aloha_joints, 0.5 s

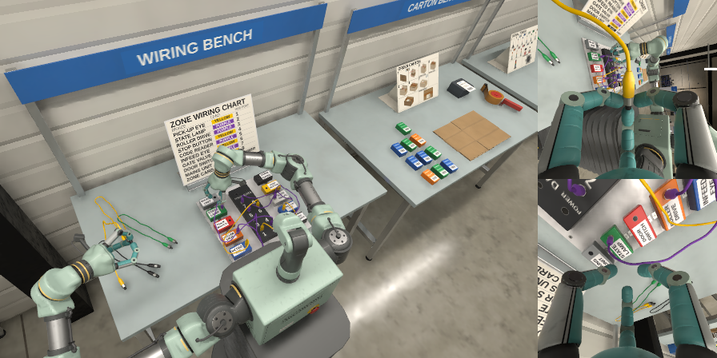R joints 86 18 -72 91 -134 120 96, 521 -20 176, 4 15 -99, -42 90 12, 34, tips 0 -25 146, 22 13 146, -22 12 147. L joints 131 97 -102 112 -55 82 -58, 357 338 389, 35 -88 -33, 32 -22 92, 13, tips 0 17 131, 12 -7 131, -11 -6 131. Torso joints 373. Base. Camera -242 334 1332, 49 -40 -77, -54 -84 9
[2.289, 1.700, -1.774, 1.949, -0.953, 1.436, -1.017, 0.09, 0.000, 0.017, 0.131, 0.012, -0.007, 0.131, -0.011, -0.006, 0.131, 1.509, 0.314, -1.265, 1.586, -2.337, 2.101, 1.677, 0.24, 0.000, -0.025, 0.146, 0.022, 0.013, 0.146, -0.022, 0.012, 0.147, 0.373, 0.000, 0.000, 0.000]

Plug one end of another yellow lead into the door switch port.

[2.043, 1.431, -1.954, 2.013, -1.091, 1.223, -1.952, 0.00, 0.001, 0.008, 0.126, 0.002, 0.005, 0.120, -0.007, -0.004, 0.129, 1.447, 0.319, -1.169, 1.757, -2.135, 1.775, 0.966, 0.24, 0.000, -0.025, 0.146, 0.021, 0.012, 0.146, -0.021, 0.012, 0.147, 0.374, 0.000, 0.000, 0.000]
